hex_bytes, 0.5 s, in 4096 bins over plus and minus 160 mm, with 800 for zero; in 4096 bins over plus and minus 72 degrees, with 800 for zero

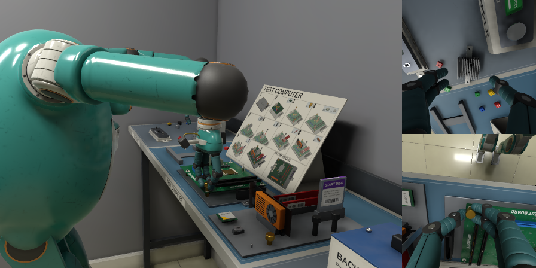R 26 330 836, 1 100 -1, -49 1 87, 7, tips 0 -12 146, 12 12 147, -12 10 146. L 1 285 1455, -1 100 1, 100 1 2, 75, tips 0 47 145, 12 -46 146, -12 -46 147. Base. Camera 1223, 0 23 97, 100 -2 0

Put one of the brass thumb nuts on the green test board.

8028098027F78038BFFFF8007BD81E80084181B80083281B800800800800800800660800800800800800800800800800800800800
